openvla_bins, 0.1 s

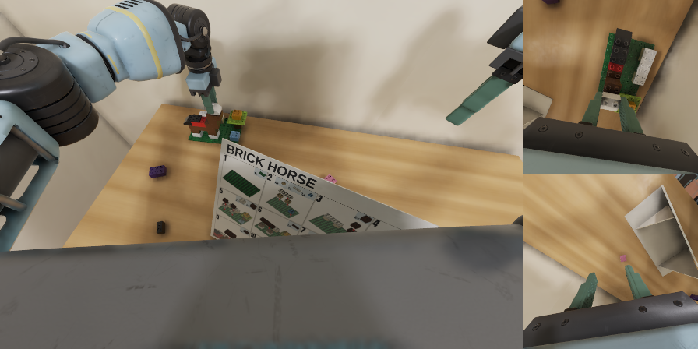R 320 -105 287, 0 49 87, -78 55 -31, 51. L -157 -218 584, 1 50 86, 14 -86 50, 31. Base. Head -3 60. Camera 549, 0 -50 -87

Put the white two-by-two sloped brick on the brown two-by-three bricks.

128 128 128 128 128 128 117 128 129 129 128 128 128 1 128 128 128 128 128
